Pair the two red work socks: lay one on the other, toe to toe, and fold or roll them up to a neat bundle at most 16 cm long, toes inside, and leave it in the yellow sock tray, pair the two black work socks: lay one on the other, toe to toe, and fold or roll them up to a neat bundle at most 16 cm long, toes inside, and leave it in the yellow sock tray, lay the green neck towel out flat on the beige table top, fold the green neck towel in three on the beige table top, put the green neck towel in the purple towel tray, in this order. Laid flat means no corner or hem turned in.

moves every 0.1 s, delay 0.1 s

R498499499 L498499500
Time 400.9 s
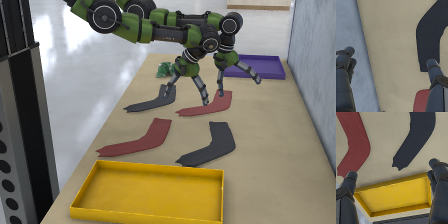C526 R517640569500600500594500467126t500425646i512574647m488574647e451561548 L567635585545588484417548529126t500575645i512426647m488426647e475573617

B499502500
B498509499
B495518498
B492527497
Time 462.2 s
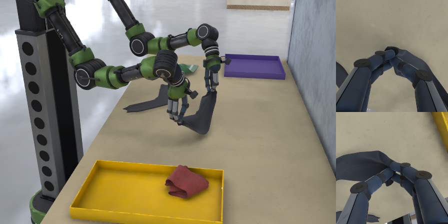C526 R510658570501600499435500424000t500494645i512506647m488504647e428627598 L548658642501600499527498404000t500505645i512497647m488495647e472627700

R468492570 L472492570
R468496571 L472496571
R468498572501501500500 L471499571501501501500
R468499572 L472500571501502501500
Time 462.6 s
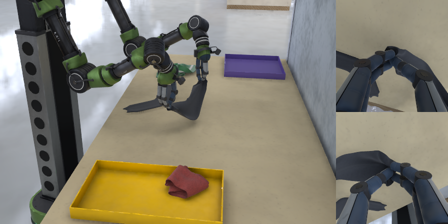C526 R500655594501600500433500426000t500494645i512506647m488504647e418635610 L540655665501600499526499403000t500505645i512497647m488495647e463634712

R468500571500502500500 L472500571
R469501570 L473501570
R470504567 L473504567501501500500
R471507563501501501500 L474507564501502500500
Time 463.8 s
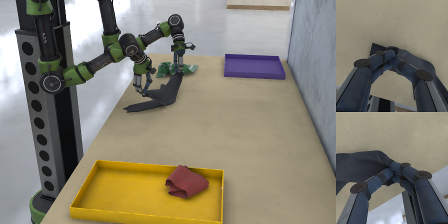C526 R473668651500600500431500428000t500494645i512506647m488504647e383644626 L515668723500600499522499402000t500505645i512497647m488495647e433643729

R469534516 L470534517
R473536514 L474535514
R479535511 L479534511500500500500
R484532508 L485532508
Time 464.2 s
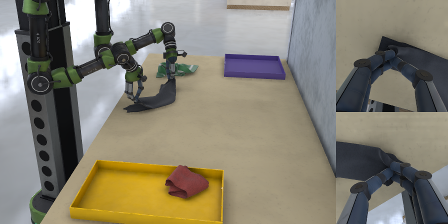C526 R463679657500600500431500428000t500494645i512506647m488504647e371643623 L506680729500600500522500402000t500505645i512497647m488495647e421643727

R489525505 L489526505
R493519502t500523487i500481490 L493518504t500478487i500519489
R495510500t500513492i500491494m500491494 L496510503t500489493i500509494m500510494
R496505499t500492498i500510498m500511499 L498504504t500510499i500489499m500490499
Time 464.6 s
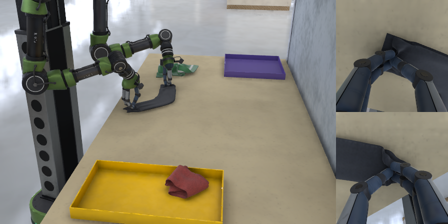C526 R460688659500600500431500428000t500494645i512506647m488504647e366642621 L502688731500600499522499402000t500505645i512497647m488495647e416643725

R496501498t500479500i500517499m500523500 L498501504t500524501i500475500m500481500
R497500497500501500500t500475501i500521500m500521500 L498500504t500525501i500475500m500475499
R497499497t500479501i500519501m500520500 L498499503t500521501i500480500m500481500
R497497497500501499500t500498501i500504501m500502500 L498497503500501500500t500501500i500499500m500498500
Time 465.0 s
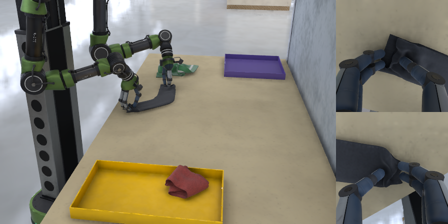C526 R459688659500600500430500428032t500474645i512522646m488523647e365642621 L502689732500600499522499402032t500526645i512476647m488476647e416643725

R497490498501502499500t500496500i500506500m500506500 L498490502499502499500t500503500i500496500m500496500
R497484499501504498500t500496500i500506500m500506500 L497483501498503498500t500504500i500496500m500495500
R497479501502506498500 L497478500498504498500i500494500
R498479502502506498500t500496500 L497479500498504498500m500496500
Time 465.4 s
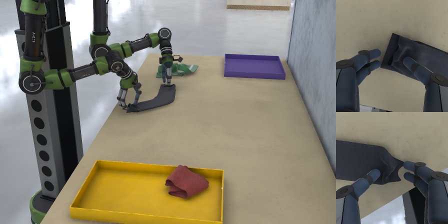C526 R458685658502600501428502430046t500468645i512530647m488531647e363641620 L502686733502600498519498402044t500531645i512470647m488470647e416643725

R499484501 L498485500
L499492500499502499500
R499498500500501500500
hold
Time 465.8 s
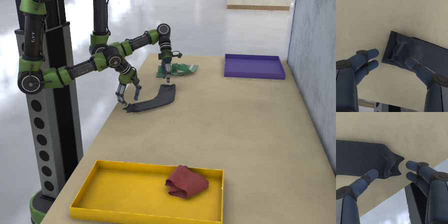C526 R458680658503600503425504434051t500466645i512533647m488534647e362641620 L501681733503600496516496401048t500534645i512468647m488468647e417643725

hold
hold
R499499500
hold
L499499499
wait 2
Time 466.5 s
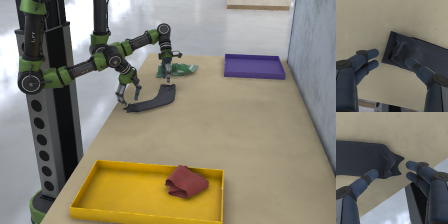C526 R458680658503600502425504434051t500466645i512533647m488534647e362641620 L501681733503600496516496401048t500534645i512468647m488468647e417643725

hold
R498508500 L499508501500501501500
R497516500 L500516502500502501500
R496523500500501500500 L500523503500502502500
R497524501 L500524502500502501500
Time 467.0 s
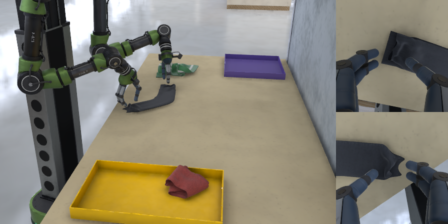C526 R458682659503600502425504434051t500466645i512533647m488534647e362641619 L501683733502600496515496401049t500534645i512468647m488468647e417643725

R498520501 L500520501
R499514501t500504500i500496500m500496500 L499514500t500496500i500504500m500504500
R500507501t500505500i500495500m500495500 L499507498t500495500i500505500m500505500
R502503502t500505500m500495500 L499503497i500505500
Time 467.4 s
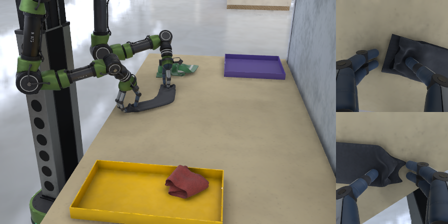C526 R457690659503600502424504435050t500466645i512533647m488533647e361641619 L502690733501600496513496401048t500533645i512468647m488468646e418643725

R503502503t500505500i500495500m500495500 L500503495t500495500i500505500m500505500
R503502503t500505500i500495500m500495500 L500503495t500496500i500505500m500505500
R503502503t500505500m500495500 L500503495t500496500i500505500
R503502503t500505500i500496500m500495500 L500503495t500496500i500505500m500505500
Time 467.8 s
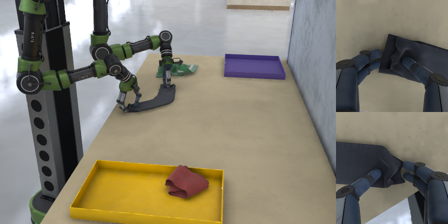C526 R458690660503600502424504435038t500472645i512527646m488527647e362641619 L502690732502600496513496401037t500528645i512474647m488472646e417643725

R503502503t500505500i500496500m500495500 L500503495t500496500i500505500
R503502503t500505500i500496500m500495500 L500503495t500497501i500505500m500504500
R503501503t500504500i500496500m500495500 L500503495t500497501i500505500m500504500
R503501503t500504501i500496501m500495500 L500503495t500497501i500505500m500504500
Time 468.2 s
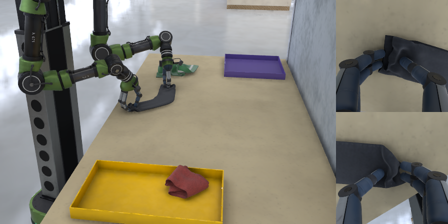C526 R459690661504600503424504435027t500478645i512522646m488522647e363641619 L502690731501600496513496401027t500522645i512480647m488476646e417643725

R503502503t500504501i500496501m500495500 L500503495t500497501i500505500m500504500
R503502503t500504501i500496501m500495500 L500503495t500497501i500505500m500504500
R503502503t500504500i500495500m500495500 L500503495t500497501i500505500m500504500
R503502503t500505500i500494500m500495500 L500503495t500497501i500505500m500504500
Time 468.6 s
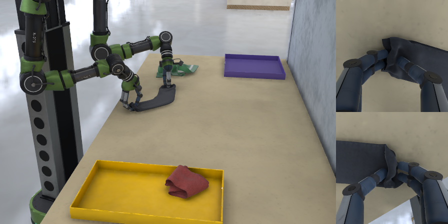C526 R461690662504600503424504435016t500484645i512518647m488516647e365642620 L502690729502600496513496401016t500516645i512485647m488480646e417643725

R503502503t500504500i500494500m500494500 L500503495t500498501i500505500m500504500
R503502503t500504501i500494500m500494500 L500503495t500498501i500506500m500504500
R503502503t500504501i500494500m500494500 L500503496t500498501i500506499m500504500
Rt500504501i500494500m500494500 L500503497t500498501i500506499m500504500
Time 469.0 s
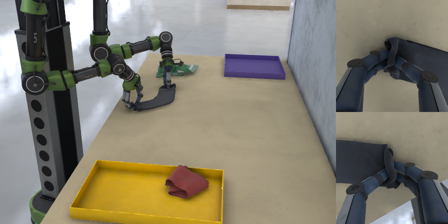C526 R462690663503600503424504435005t500489645i512512647m488511647e366642620 L502690728502600496513496401007t500511644i512490647m488484646e416643725

Rt500504500i500493499m500493499 L499503498500500501500t500498501i500507499m500505500
Rt500500499i500492499m500491499 Lt500498501m500505500
R500503500t500501499i500496498m500495498 L499504499t500502501i500502499m500505500
Rt500510496i500490496m500489495 Lm500506500
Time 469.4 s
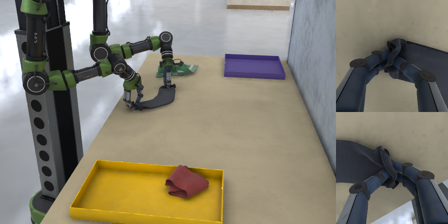C526 R462690663503600503424504435001t500491646i512509648m488509649e367642620 L502690727501600496513496401002t500509645i512491648m488487647e416643725

Rt500520490i500485492m500484491 Lm500507499
Rt500525487i500480490m500479489 Lm500507499
Lm500507499
Rt500524487 Lm500507499
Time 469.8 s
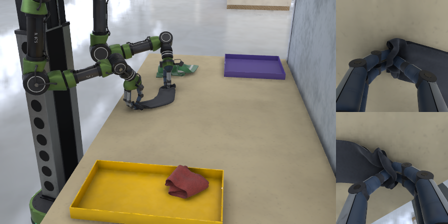C526 R463690664503600503424504435000t500492645i512507647m488508648e367642620 L502690727501600496513496401002t500510645i512490648m488491648e417643725

Lm500507499
Lm500508499
Lt500493497i500508496m500509496
Lt500484492i500515493m500515492
Lt500478488i500520490m500520489
hold
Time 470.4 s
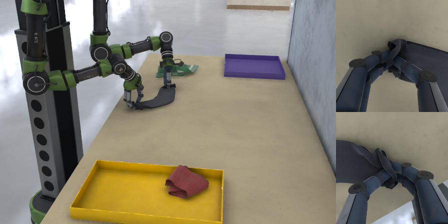C526 R463690664503600503424504435000t500492645i512507647m488508648e367642620 L502690727501600496513496401000t500509644i512492646m488494647e417643725

R500499500 L499500498
R502492501 L499493496m500519490
R505483503 L499484493
R508473505 L499473491
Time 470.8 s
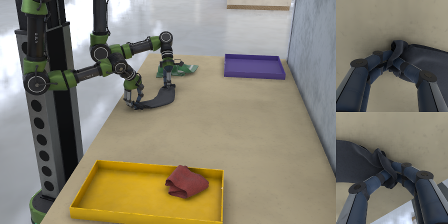C526 R463689664503600503424504435000t500492645i512507647m488507648e367642620 L502689726501600496513496401000t500508644i512494646m488494647e416643725

R508469505 L499469490
R507471505 L499471491
R504479504 L499479493
hold
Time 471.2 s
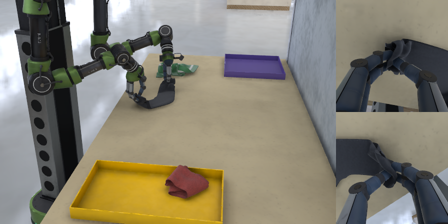C526 R466679665503600503424504435000t500492645i512507647m488507648e372643622 L502680723501600496513496401000t500508644i512494646m488494647e417643726

hold
R500499500
hold
hold
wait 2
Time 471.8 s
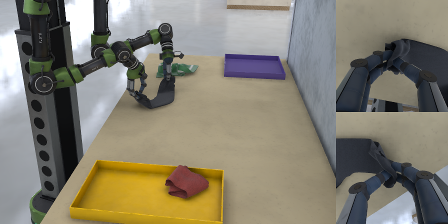C526 R466677666503600502424504435000t500492645i512507647m488507648e373643623 L502678722501600496513496401000t500508644i512494646m488494647e417643726

R499500499
hold
hold
R499500499
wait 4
R507497505498501502500 L499500498501500500500
R517494512496502504500 L498501497502500500500
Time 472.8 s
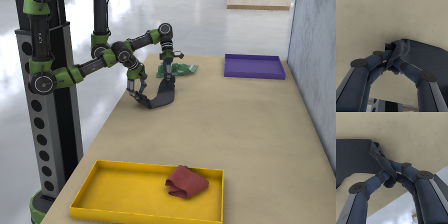C526 R466678665503600502424504435000t500492645i512507647m488507648e373643623 L502678722501600496513496401000t500508644i512494646m488494647e417643726

R530492520493503508500 L498502496503501500500
R539493526490502511500 L499503496503501500500
R544500529487500514500 L499502498
R542508528486498515500 L499502500
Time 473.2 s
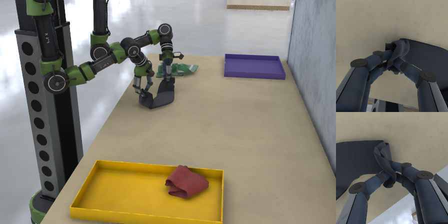C526 R475676670495600496423494437000t500492645i512507647m488507648e388643629 L502679721501600499512499401000t500508644i512494646m488494647e417643726

R534516523488498514500 L499502502
R524521517490499511500
R514521510493499507500 L498501501
R508518505496500504500
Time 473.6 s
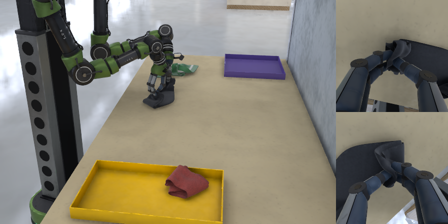C526 R488680678478596481427471438000t500493645i512507647m488507648e411638640 L502680722500600500512500401000t500508644i512494646m488494647e416643726

R503511502
hold
L499499500
hold
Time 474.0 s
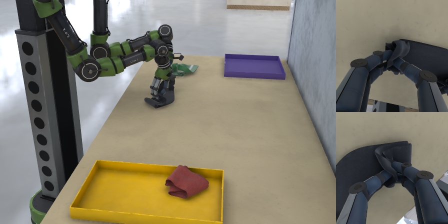C526 R490685679474594478428466439000t500493645i512507647m488507648e415636642 L502680722501600500512500401000t500508644i512494646m488494647e416643726

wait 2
R499500499
hold
Rt500516491i500487493m500486492
Rt500498498i500503498m500502497
Rt500483501i500516500m500516499
Rt500479501i500519500m500519500
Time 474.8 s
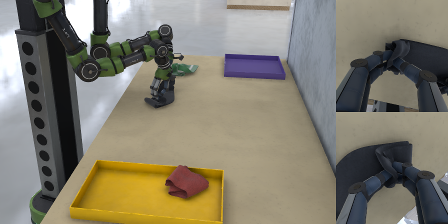C526 R490685679474594478428466439000t500492644i512509646m488509646e415636642 L502680722501600500512500401000t500508644i512494646m488494647e416643726

Rt500480502i500518501m500519501
Rt500491500i500509500m500509500
Rt500498500i500503500m500502500
Rt500501500
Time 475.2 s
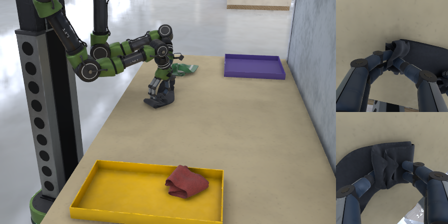C526 R490685679474594478428466439038t500472645i512527647m488527647e415637642 L502680722501600500512500401000t500508644i512494646m488494647e416643726

R501499501504500496500i500499500
R503499502508501490500
R507499504515503483500
R512498507519505477500
R517494510520505477500
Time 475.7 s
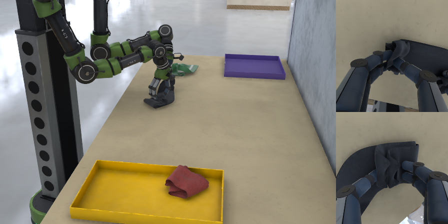C526 R491685680483597485425478438037t500473646i512526647m488526647e410638640 L502680722501600500512500401000t500508644i512494646m488494647e416643726

R520489512517504479500
R514482509511502487500 L499499498501500500500
R504475503504499495500t500498500i500502500m500502500 L500497495
R486473491499497501500t500493500i500507500m500507500 L499494488503500501500
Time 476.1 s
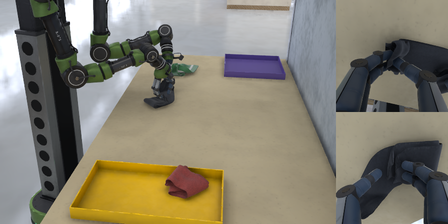C526 R498683684507600505420509440037t500473646i512526647m488526647e402641635 L502680722501600500512500401000t500508644i512494646m488494647e416643726

R468475480496495505500 L499490481504501501500
R452481471495495506500 L498490473507501501500
R444485466495496505500 L498491467510502501500
R440491463497497504500 L498497463514502501500
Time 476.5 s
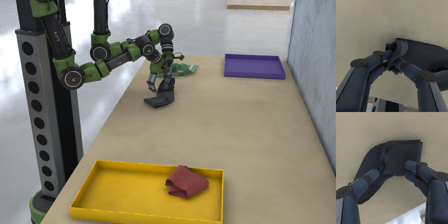C526 R490674680504600503423505437049t500466646i512532647m488532647e398642633 L502678717499600505511505401000t500508644i512494646m488494647e417643727

R440495463 L499504461516502502500
R446498466499499502500 L499513464516502502500
R453500471 L499518470515501502500
R465500479 L499520479512501501500
